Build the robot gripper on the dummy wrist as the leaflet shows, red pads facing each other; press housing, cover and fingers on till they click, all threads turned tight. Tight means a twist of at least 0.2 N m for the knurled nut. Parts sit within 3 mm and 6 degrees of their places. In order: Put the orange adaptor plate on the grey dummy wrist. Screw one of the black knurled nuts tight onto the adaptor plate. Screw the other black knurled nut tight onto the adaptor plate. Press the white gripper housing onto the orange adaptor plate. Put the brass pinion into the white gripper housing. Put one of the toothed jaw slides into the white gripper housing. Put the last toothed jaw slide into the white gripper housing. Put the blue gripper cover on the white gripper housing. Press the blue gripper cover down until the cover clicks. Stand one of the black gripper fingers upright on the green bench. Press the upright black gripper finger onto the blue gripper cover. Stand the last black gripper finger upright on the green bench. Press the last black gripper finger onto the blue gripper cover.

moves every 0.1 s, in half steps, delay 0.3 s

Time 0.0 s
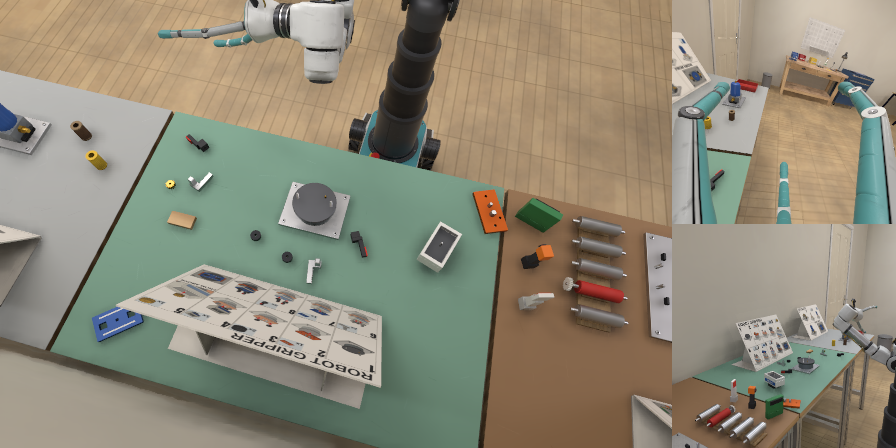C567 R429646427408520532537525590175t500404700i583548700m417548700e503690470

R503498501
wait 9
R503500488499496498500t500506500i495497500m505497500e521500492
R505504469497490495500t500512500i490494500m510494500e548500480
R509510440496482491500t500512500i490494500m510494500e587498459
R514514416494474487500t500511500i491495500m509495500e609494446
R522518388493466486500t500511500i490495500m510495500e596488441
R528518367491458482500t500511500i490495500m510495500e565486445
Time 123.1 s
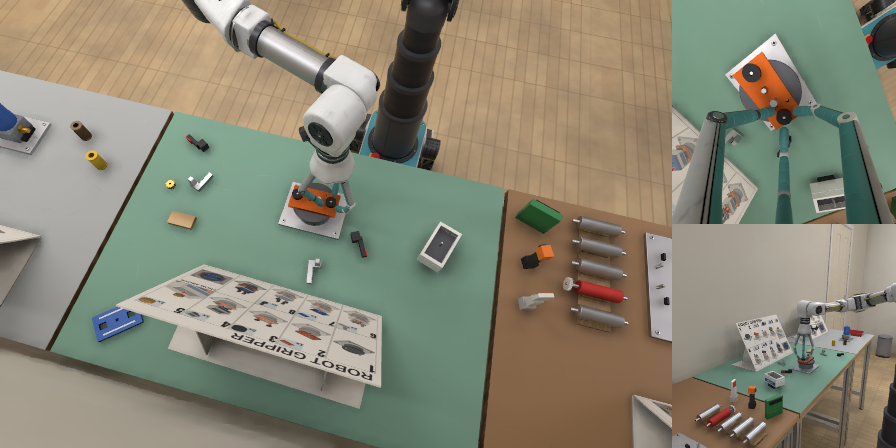C567 R501700346500600500598500519031t500478699i519511699m481511700e444623418

R503498501500518500500t500499500i496498500m505498500
R503498501500530500500t500502499i498498499m503498499
R504498503500560500500t500507497i492495496m508494496
R501498502500588500500t500513496i486493495m513491494
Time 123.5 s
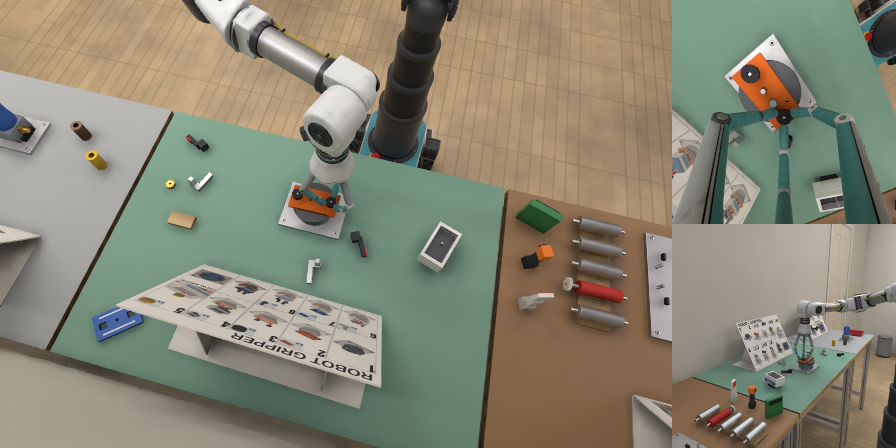C567 R501700346500600500599500515021t500483700i515509700m486508700e444623418

R501498502500610500500t500513496i484493495m515490494
R504498503501620502500m514490494
R504498503500622500500i485492494
R504498503500622500500m514489494
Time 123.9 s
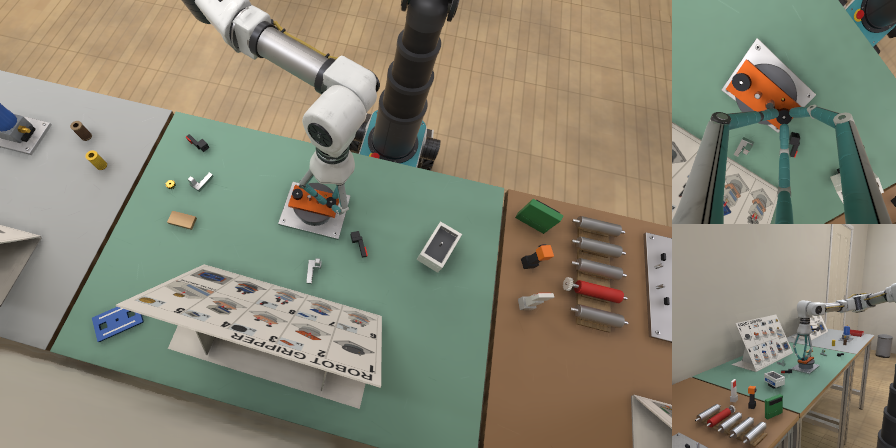C567 R501701346500600500598500480019t500484699i515508699m487508699e444625419

R505496502498622501500e503520507
R505496502498618501500
R505496502500586500500
hold
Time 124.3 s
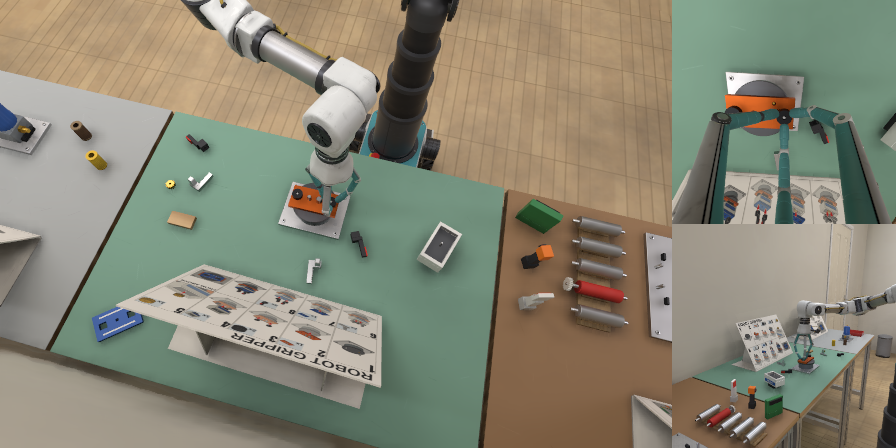C567 R501701346500600500563500422019t500484699i514508699m487508699e445630419

hold
hold
Ri484494495
hold
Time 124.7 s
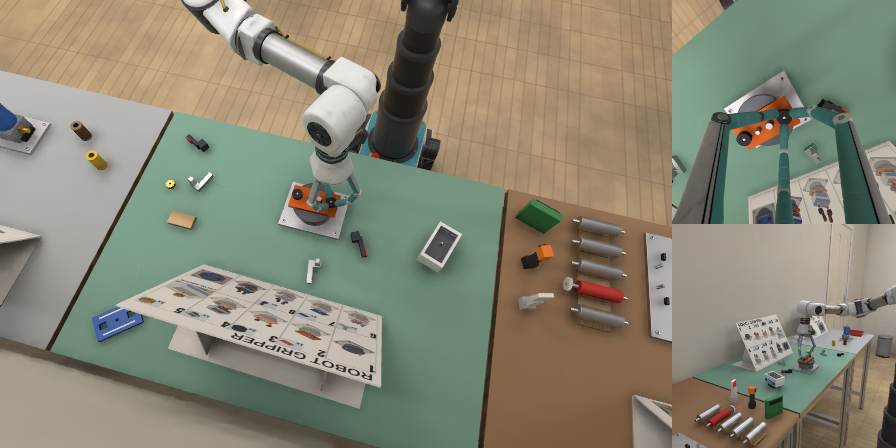C567 R501701346500600500522500402019t500484699i515507699m487507699e446631420

R504496500498524501500
R504496500498566501500
R506496499500606500500
R506496499500628500500
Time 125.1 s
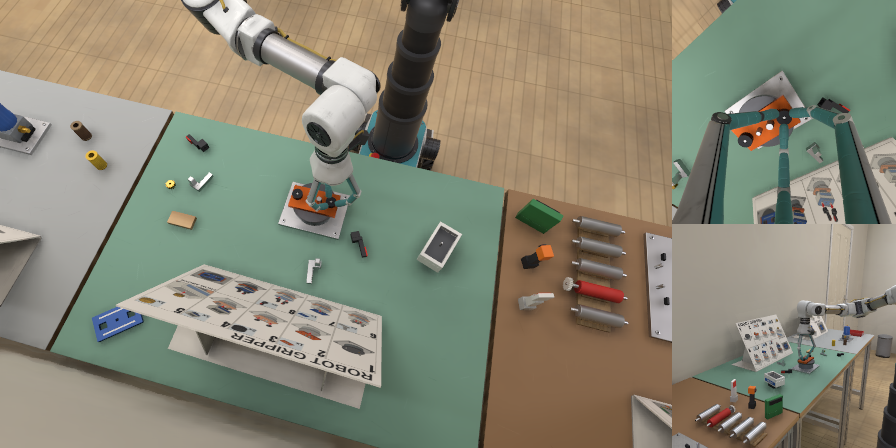C567 R501701346500600500520500402019t500484699i514508699m487507699e446632420

R506496499500614500500e509522505
R506496499498574501500i482496494m512488494
R505496497498536501500
Ri483500495m512484494
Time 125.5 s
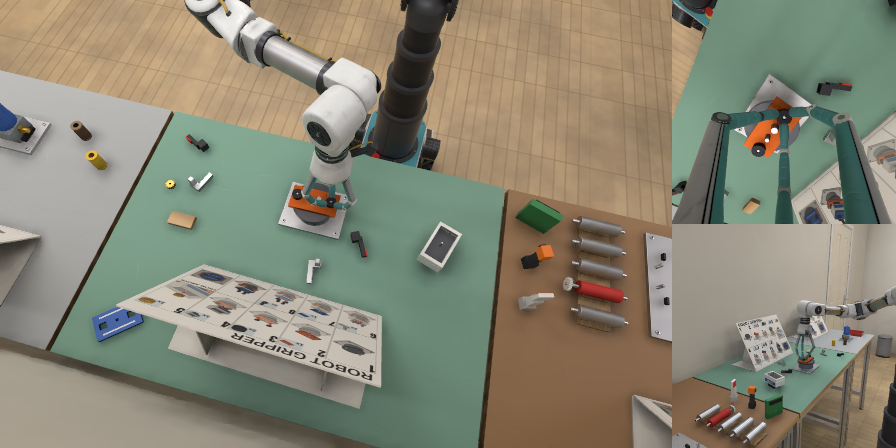C567 R500701347500600501465500406019t500484699i516506699m489508699e448636421

hold
Ri485502495m512483493
Rt500508498i490500497m510488495
R502500504500494500500t500500501i500499500m503498499
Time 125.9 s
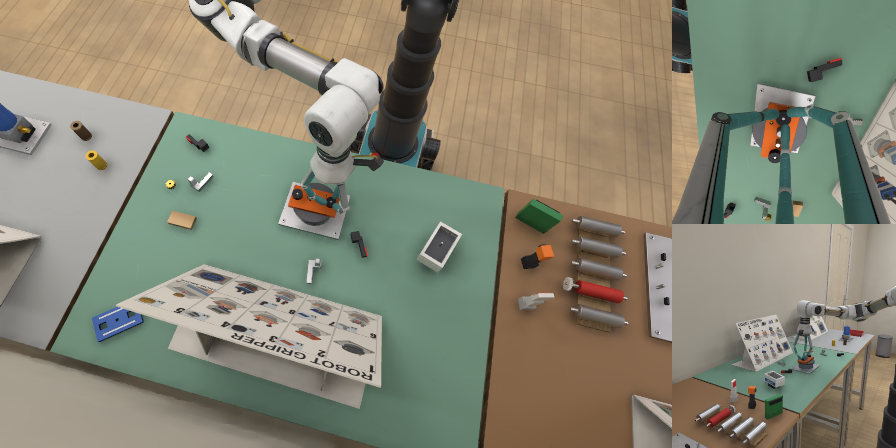C567 R501700346500600500445500417018t500485699i513504698m487510700e448636420

R502498504500488500500t500496501i505497501m499505501
R502494504500474500500t500495501i506498501m498505501
R502492504500458500500t500494501i506500501m497505501
R501492502500424500500t500495501i504502501m496503501
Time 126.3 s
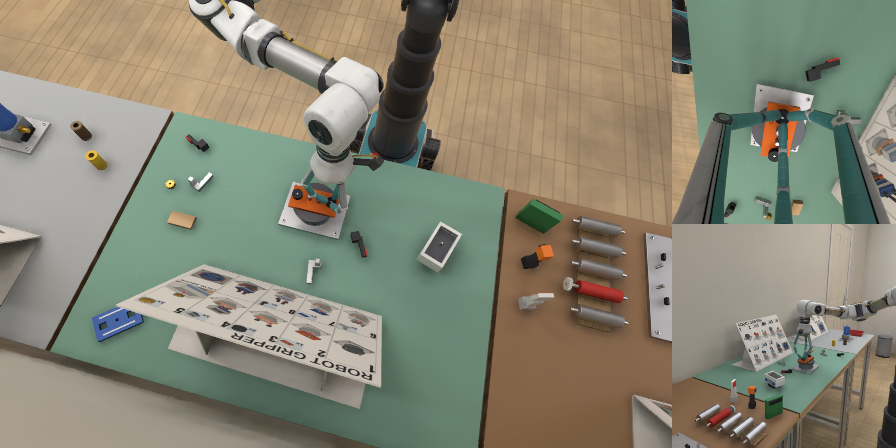C567 R501700346500600499446499416012t500488698i509507697m488506699e448636421

R503494501501396502500t500494500i506504501m494503500
R503496501501376502500t500494500i507505501m493503500
R503498501501370502500t500495500i505505501
R503496501500366500500i503504500m497500500e488466494
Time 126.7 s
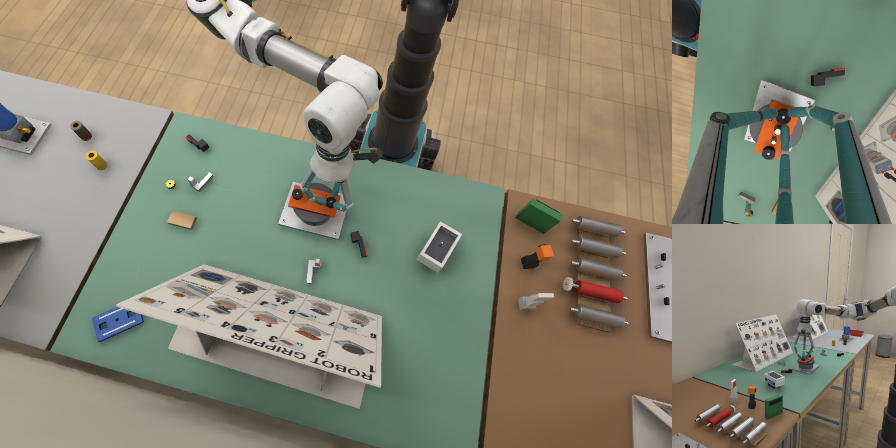C567 R501699346500600499471499404024t500481699i516506699m484511700e447634420

R504498500502360499500i501502500
R504498500502358499500
R504498500500356500500t500499500
R504496500500356500500
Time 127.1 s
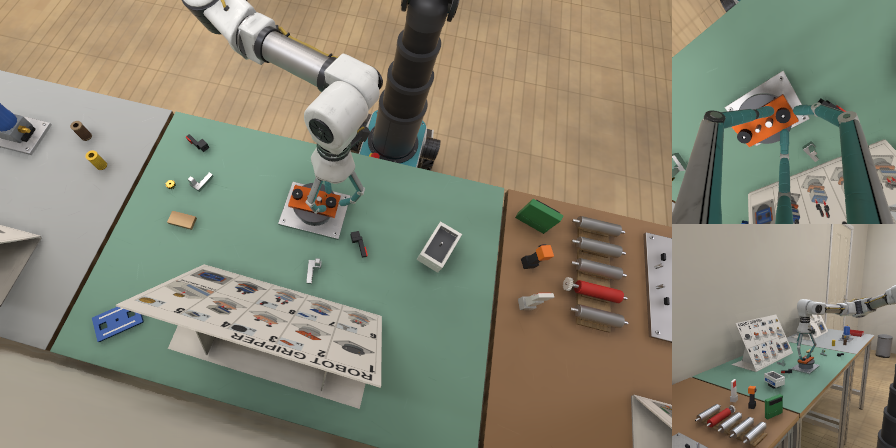C567 R501699346500600499543500410037t500475699i522512699m478513700e445629419

R505498502500356500500
R504496500500356500500e494472492
R504500500501360502500
R504500500500372500500
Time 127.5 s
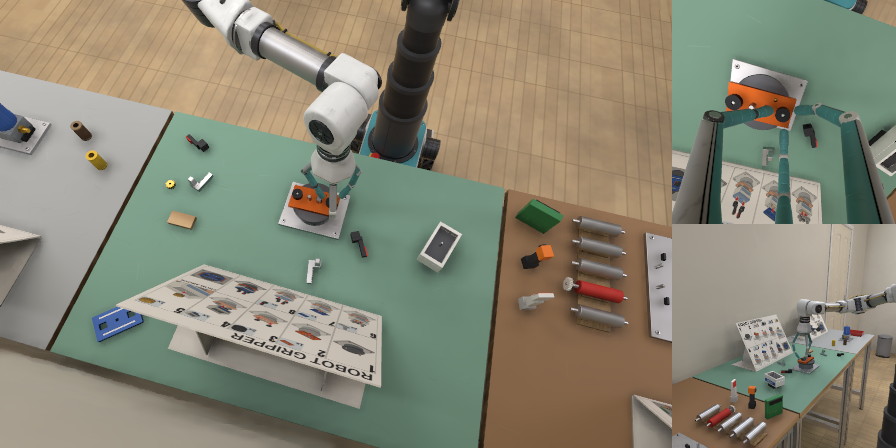C567 R502699346500600500595500470038t500475699i522512699m478513700e444625418

R504502500500384500500
R503506501500384500500
R503510501500380500500
R503512501500386500500e496484497
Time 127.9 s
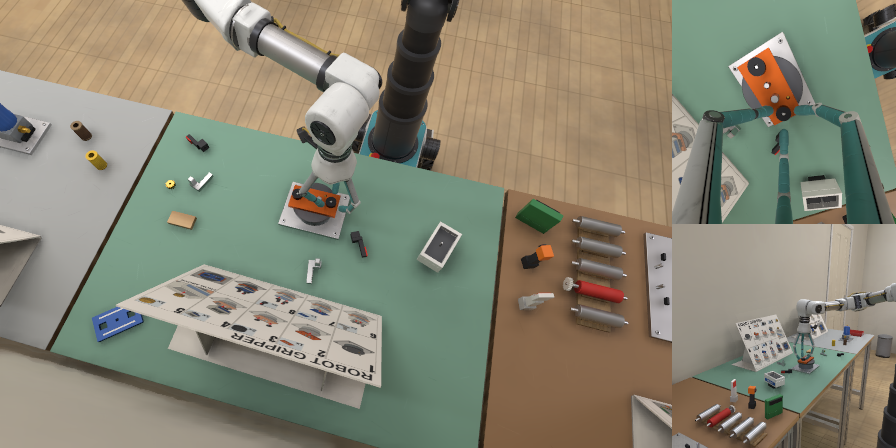C567 R502699346500600500589500545038t500474699i522512699m478513700e444621417

R503510501500402500500
R503504501498434501500
hold
hold
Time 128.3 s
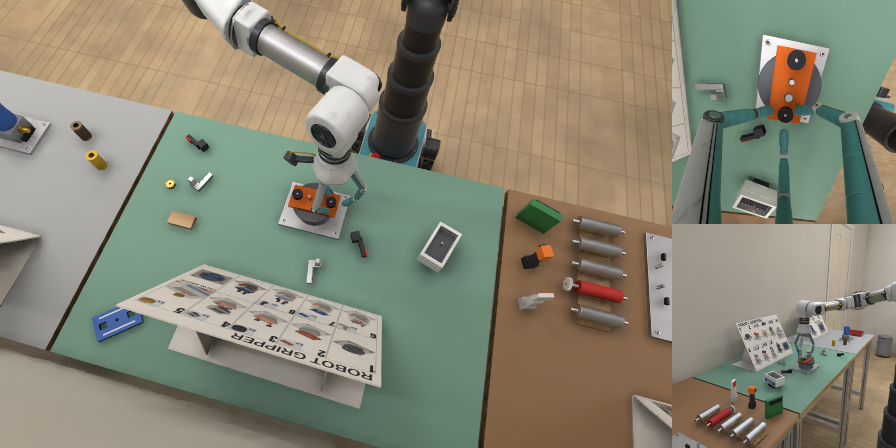C567 R502701346500600500543500590038t500474699i522512699m478513700e444619416

R503498501500496500500
hold
R503498501
hold
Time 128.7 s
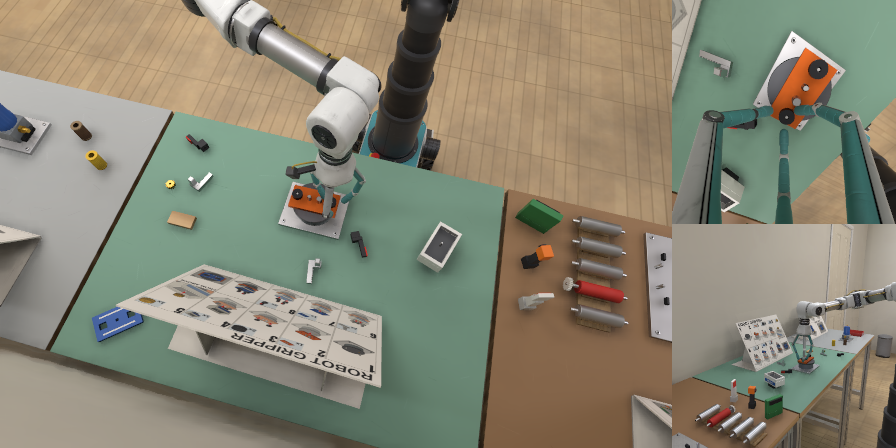C567 R502701346500600500523501597038t500474699i522512699m478513700e443618416

R503498501500502500500t500504500i496498500m505497500
R503498501500506500500
R503498501500508500500t500504500i496498500m505497500
R503498501500510500500t500504500i500501500m505497500
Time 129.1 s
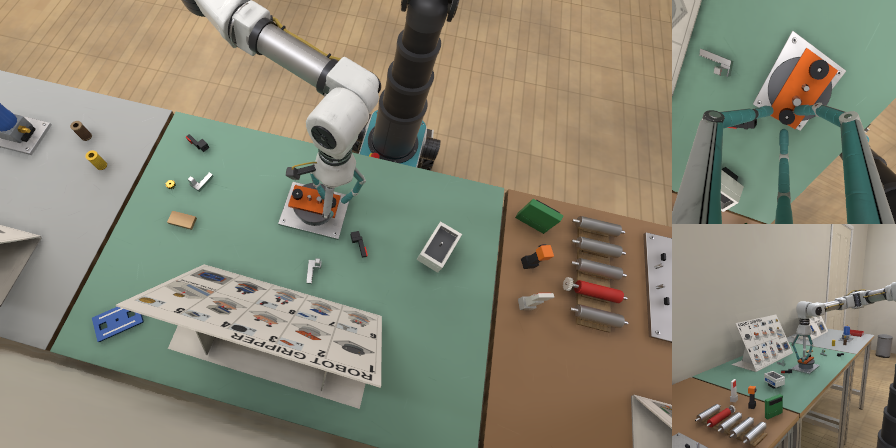C567 R502701346500600500523500597036t500475699i521512699m479512700e444618416

R503498501500514500500t500504500m505497500
R503498501500522500500t500504500m505497500
R501498502500538500500t500504500m505497500
R501498502500558500500t500504500m505497500
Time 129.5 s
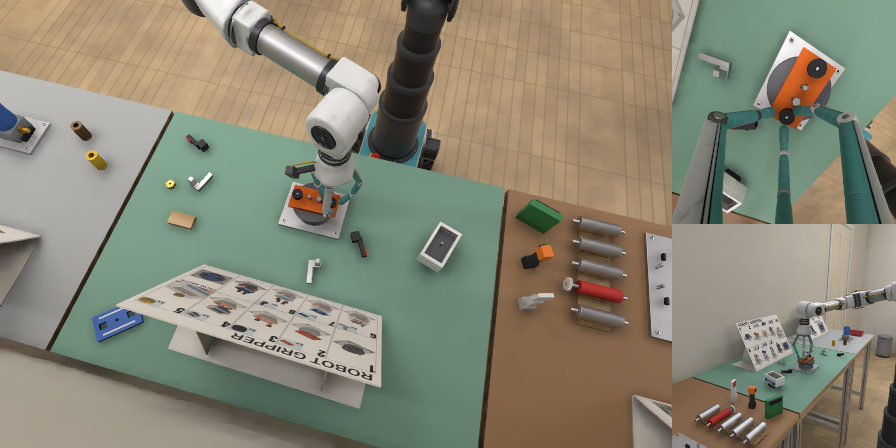C567 R502702346500600500528500596026t500481699i520512700m486508700e444618416

R501496502500574500500t500504501m505497500
R499496503500584500500t500501500i498499500m503498499
R499498503501588502500t500509496i488493496m511492494
R497500504501588502500t500517492i478487491m521486489
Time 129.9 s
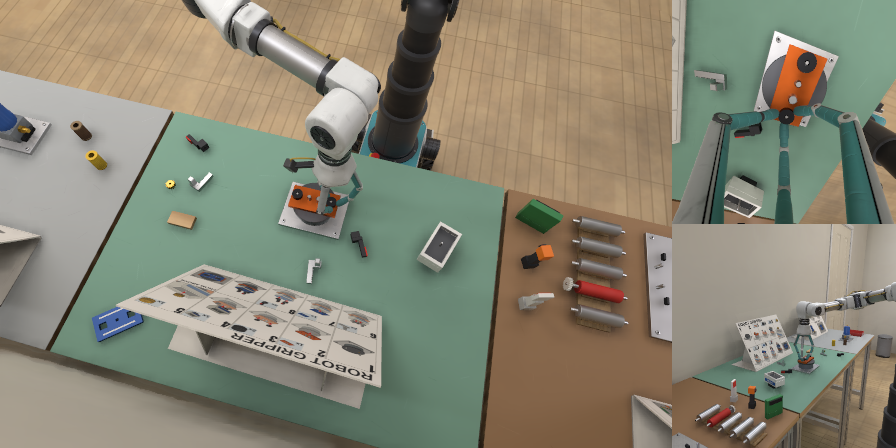C567 R502701346500600500553500585021t500485700i520512700m490507700e444620416

R500498504501588502500t500523491i474485489m527483486e500510504
R500498504500588500500m525484487
R501496506500574500500t500520492i472489489
Ri470492489m521482488
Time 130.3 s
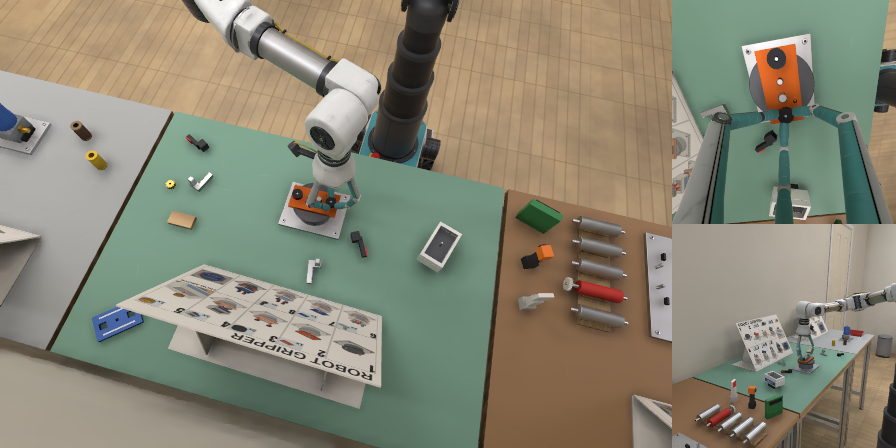C567 R502702345500600500587500549017t500486698i519508699m493506699e444623417

R502498510501522502500i468495489m519479488
R502498510
Ri467497489m518477488
hold
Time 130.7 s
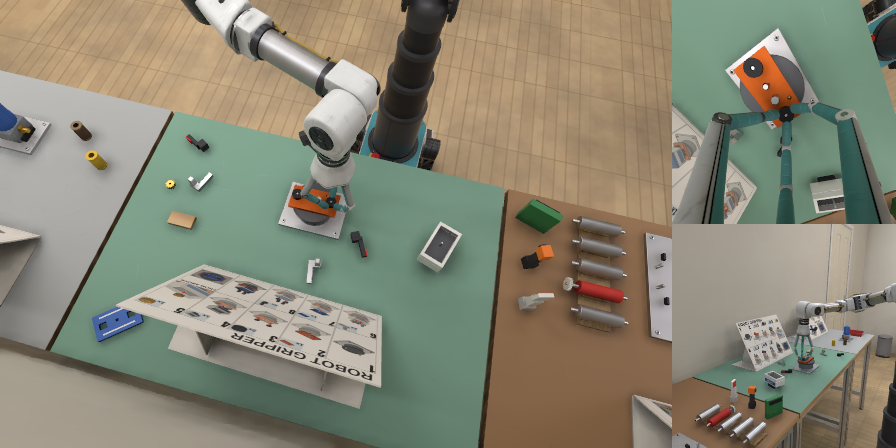C567 R501702345500600499598500519017t500487698i521505699m495508699e444624417

Ri466497489m518476488
hold
R504498509500504500500
R504498509500518500500t501520493i466497489
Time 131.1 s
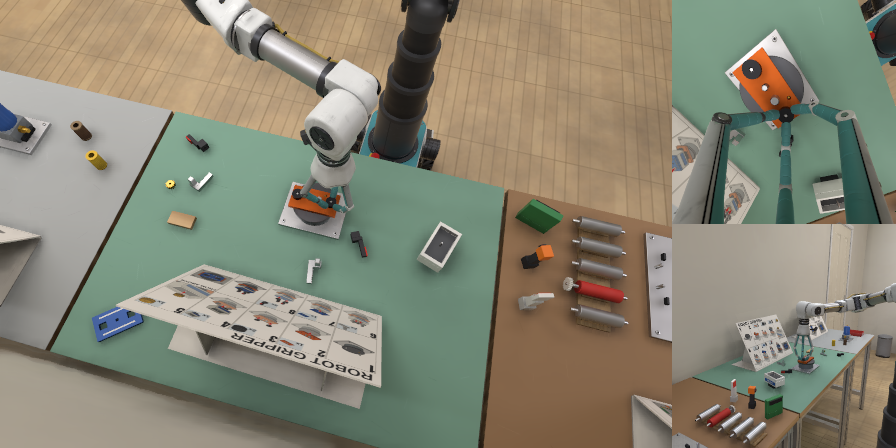C567 R501702345500600500598500518017t500486698i520507699m494507699e444624417

R504498509500534500500
R504498509502532499500t501520493i466498489m520478488
hold
hold
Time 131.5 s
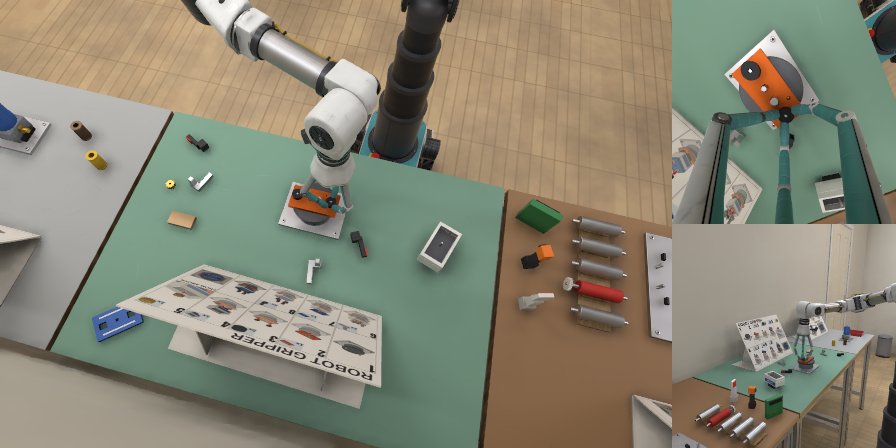C567 R501702345500600499599500511017t500486698i520507699m492505699e444624418

R506498508t501520493i465499489m520477487
hold
Rt501520493i465500488m520476487
hold
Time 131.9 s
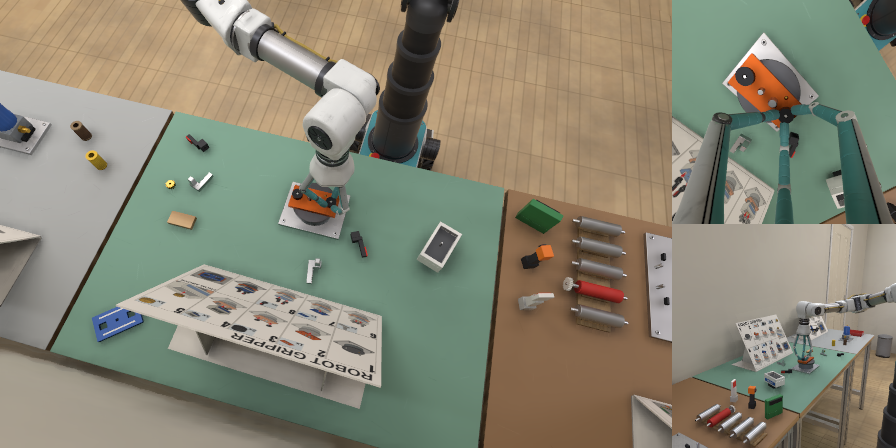C567 R501701345500600499600500502017t500486698i520507699m492505699e444625418

hold
R508498507500520500500
R508498507500536500500
R508498507500536500500t501520493i465500488m522479487
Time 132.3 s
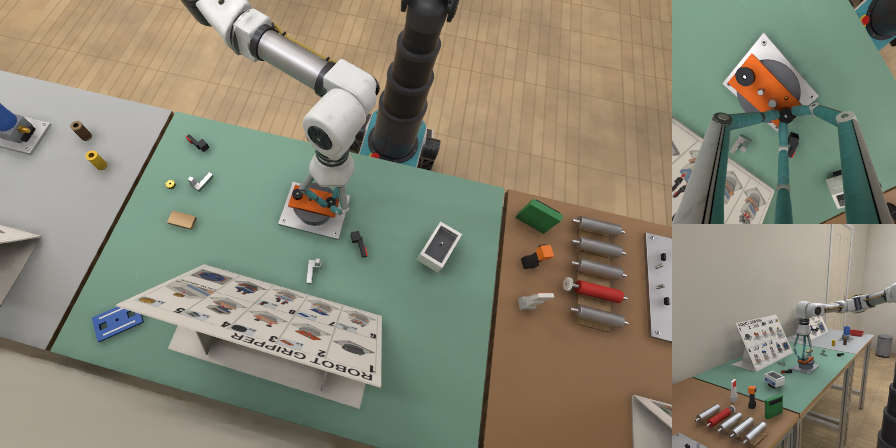C567 R501702345500600500600500502017t500486698i519508699m491504699e444625418

Rt501521492i483490493
R512496512t500521492i503485500m525498490
Ri504486501
R514498511502500499500
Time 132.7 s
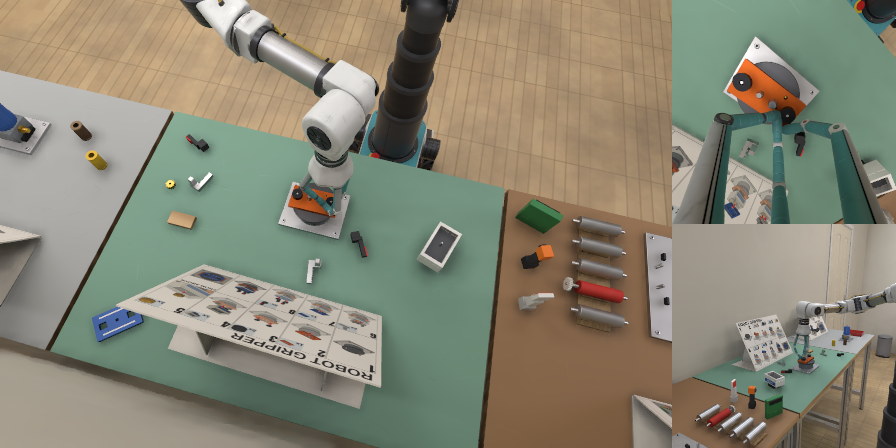C567 R500702345500600499599500485012t500489698i487509688m495491695e444626418

Rt500522492i498491498
Rt500496501i514500509m503510504
hold
Rt500495501i523508508m488513503
R511502508t500492500i534512507m485516501
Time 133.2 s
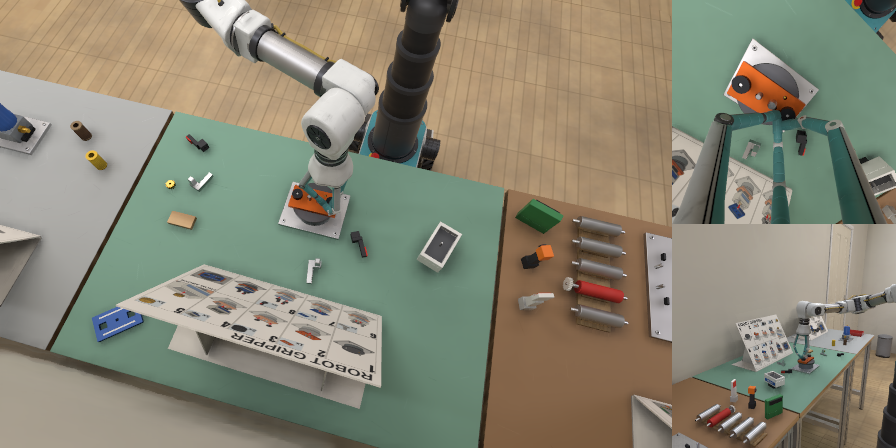C567 R500701345500600499599500484008t500489698i492503691m495491696e444626418

R511502508i539514507m486516501
Rt500493500i540514508m495510500
R503506507i534513506
R502506504i516506503
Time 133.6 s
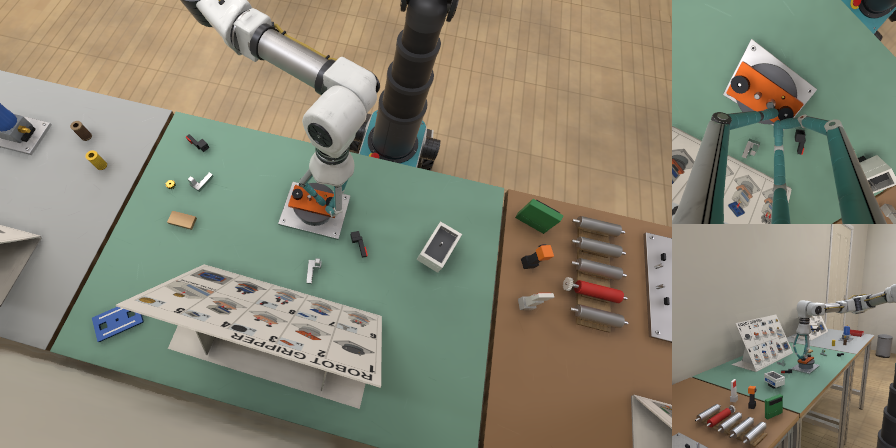C567 R501700345500600499599500484017t500480699i503505694m482504699e445625418

Rt500495501i490497499
Rt500494501i483494499
Ri486495499
R499500503t500494502
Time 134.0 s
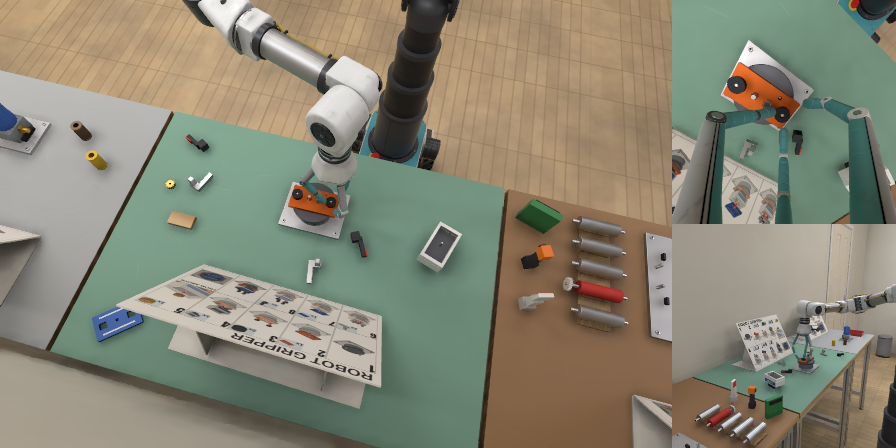C567 R502700346500600499599500484045t500479699i537518701m480511699e445625418

Rt500493502
hold
Rt500490502i501501500m498501500
R499498503500494500500
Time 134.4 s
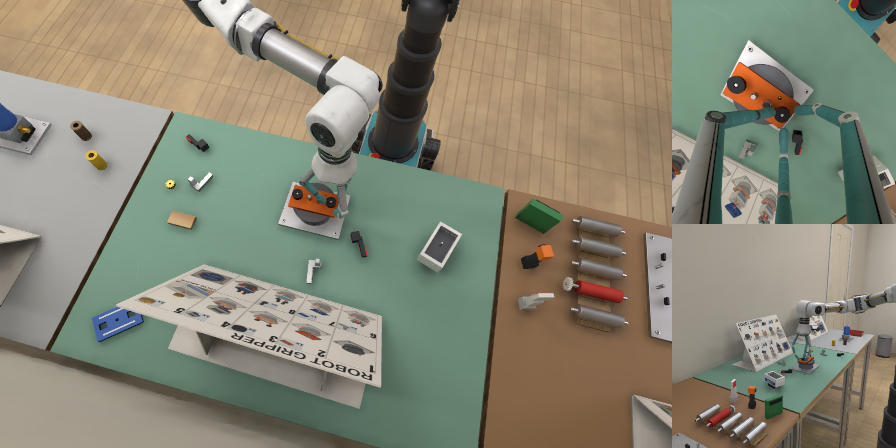C567 R502700346500600500599500484033t500478699i521512700m480511699e445625418

R499494503501488502500t500489502m499501500
R497490504501474502500t500489502
R497488504501456502500
R499490503500428500500t500490502
R499496503500404500500e494476496
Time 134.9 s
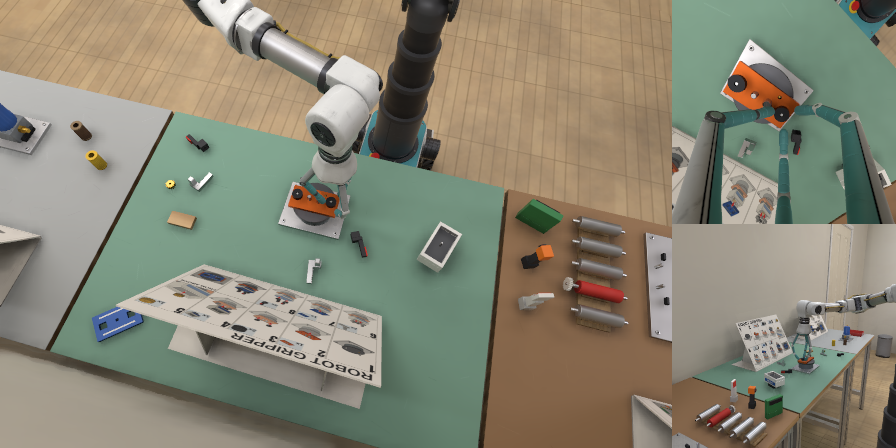C567 R502700346500600500599500489037t500476699i522513700m478512699e444625418

R503498501500388500500t500503500
R504502500500382500500t500507499
R504506500500378500500t500508498
R507510501500376500500
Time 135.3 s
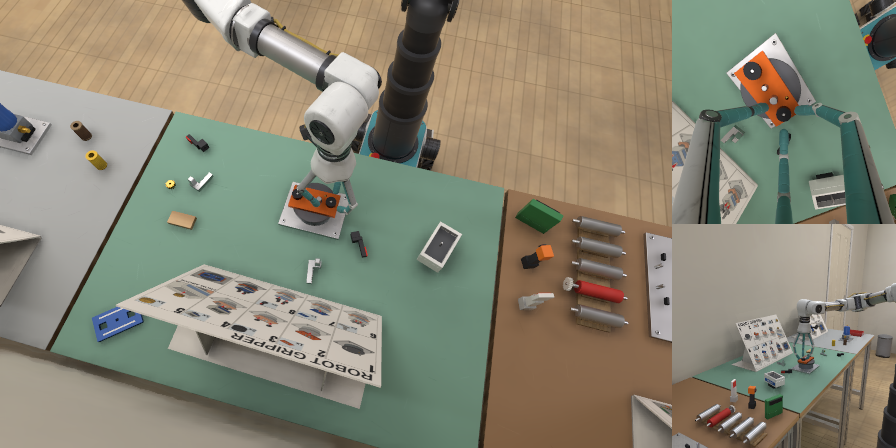C567 R501699346500600500593500536043t500467701i522513700m478512699e444622417

R505512502500384500500
R504508500500402500500
R503506501500436500500
R503502501500466500500
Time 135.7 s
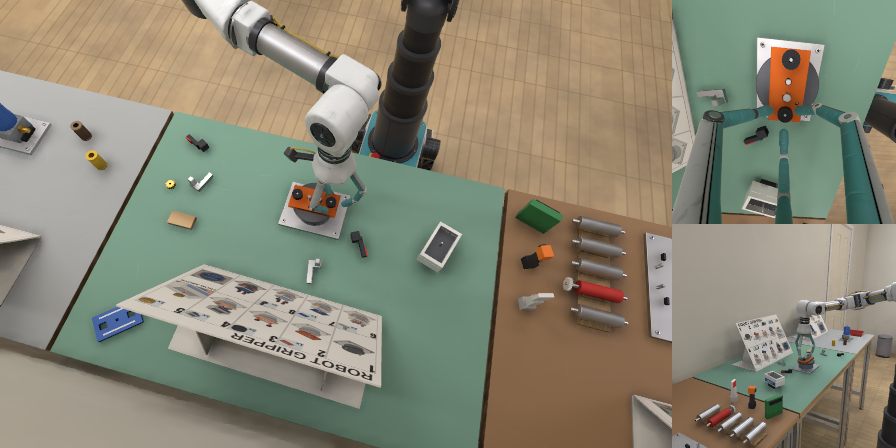C567 R502701346500600500549500587038t500475699i522513700m478512699e444620416

hold
hold
hold
hold
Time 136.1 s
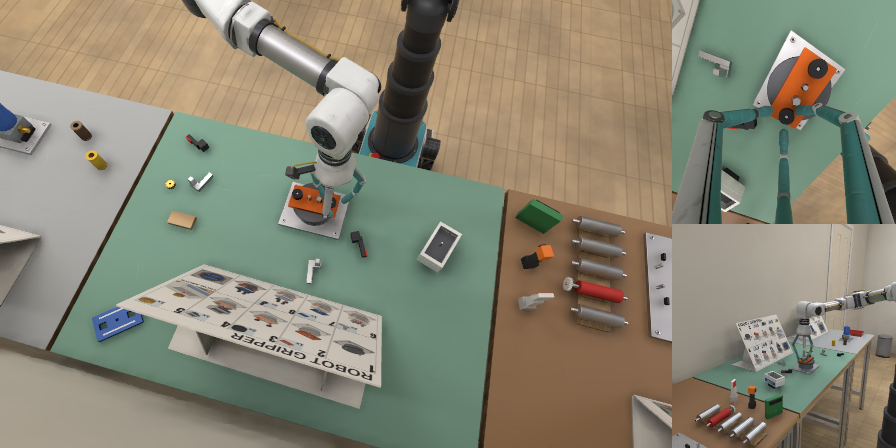C567 R502702346500600500523500597038t500475699i522513700m478512699e444619416

R501498502498504501500t500504500i495497499m504498500
R501498502498506501500
R501498502500510500500t500504500i495497500m504498500
R503496501500512500500t500504500i501500500m504498500
R503496501500518500500t500504500m504498500
R503498501500528500500t500504500m504498500
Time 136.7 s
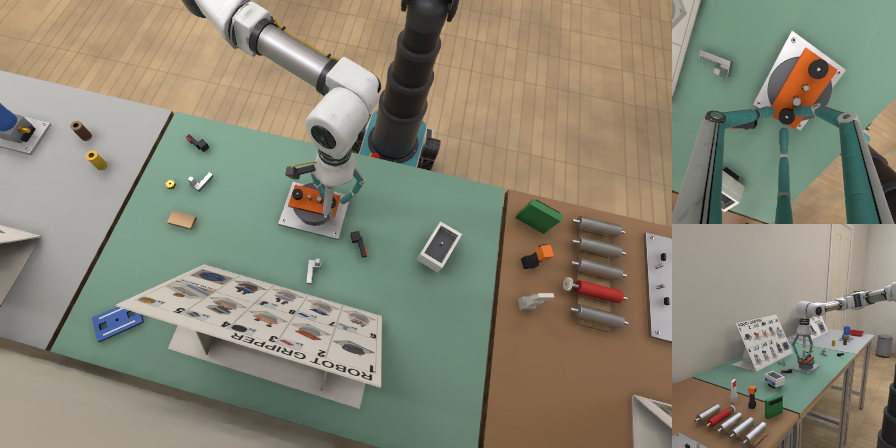C567 R502702346500600500525500597031t500478699i519511699m481511699e443619416

R501498502501548502500t500504500m504498500e502502499
R500498500501568502500t500504500m504498500
R500498500500580500500t500504500m504498500
R501498502500586500500t500499500m504498500
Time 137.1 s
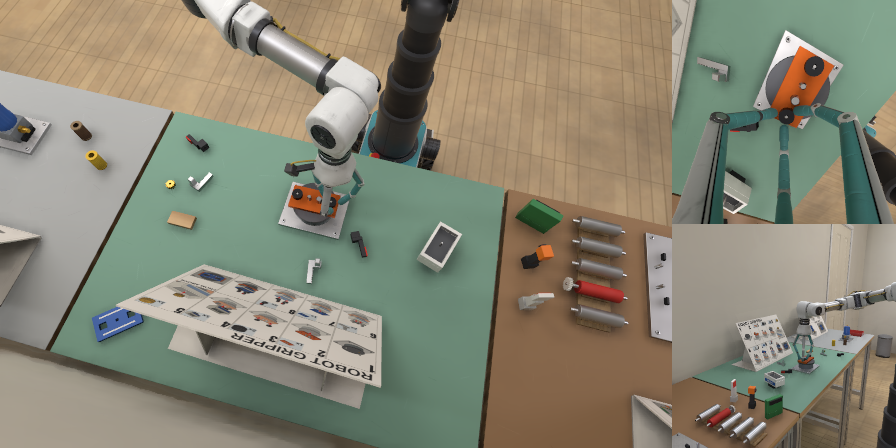C567 R502701346500600500536500593025t500483699i520511699m486508699e444620416

R500498504500586500500m504497500
R500498504500588500500t500505499i495498499m504497499
R500498504500588500500t500515495i484491495m513491494
R502498504500584500500t500524491i475486490m522485488
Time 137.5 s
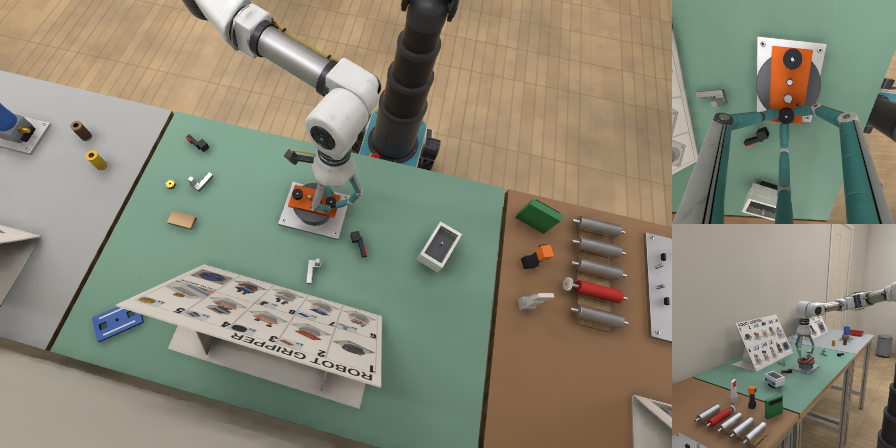C567 R502701346500600500573500569022t500484700i521511699m490507700e444622417

R502498504500560500500t500525490i475486489m524480486
Ri475488490m522478487
Rt500523492i474490490m519476488
Ri473491490m517475488
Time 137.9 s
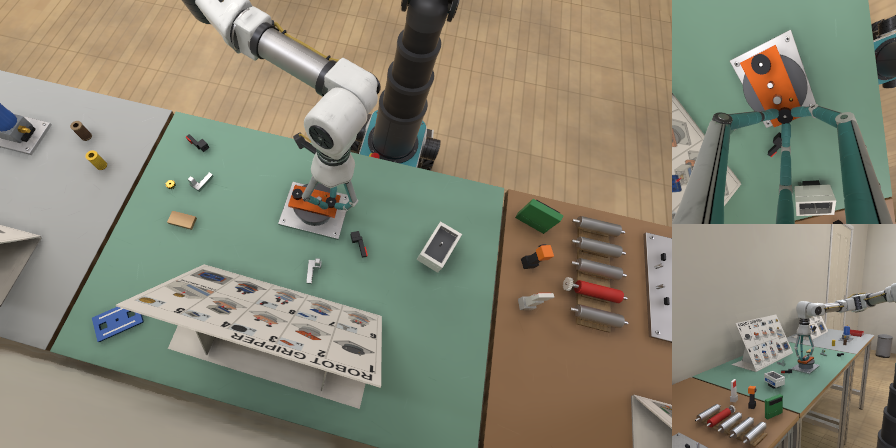C567 R501702345500600500596500527018t500485699i517508698m493510699e444624418

hold
Rm517473488
Ri472492490
Rm521482488
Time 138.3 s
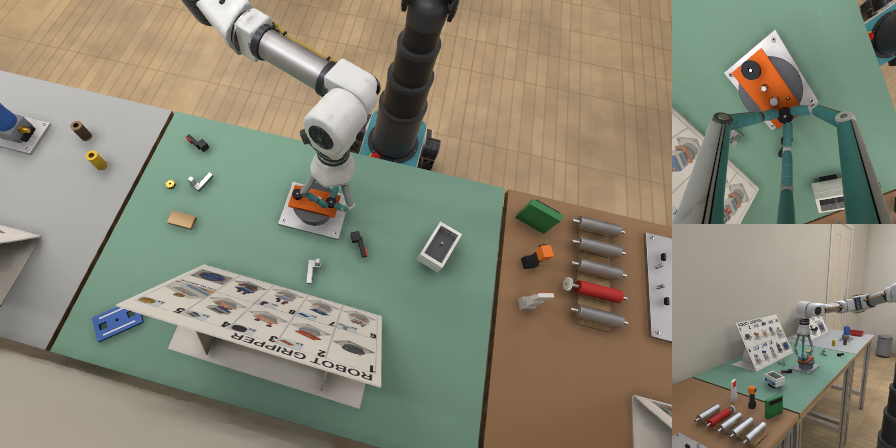C567 R501702345500600500598500518018t500485699i518507698m494510699e444625418

R505498506501510502500i472491489m523487488e499494498
R505498506501528502500
R505498506500536500500m524487489
R506498508500528500500
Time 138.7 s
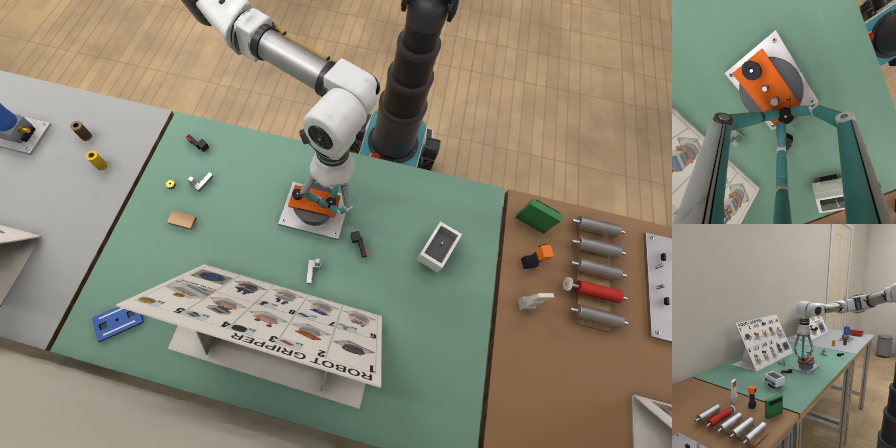C567 R501701345500600500598500518017t500486699i518508699m490501698e444624418

hold
Ri469493489
hold
hold
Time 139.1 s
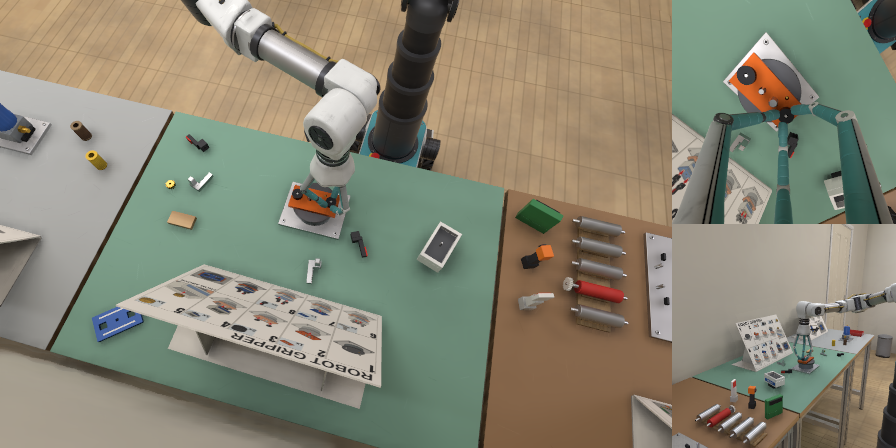C567 R501701345500600499600500502017t500487699i520507699m491504699e444625418

R508498507502518499500t501521492i469494489
R508498507502534499500
R509498509502534499500t501521492i468495489
R509498509t501521492i467497489m522484488
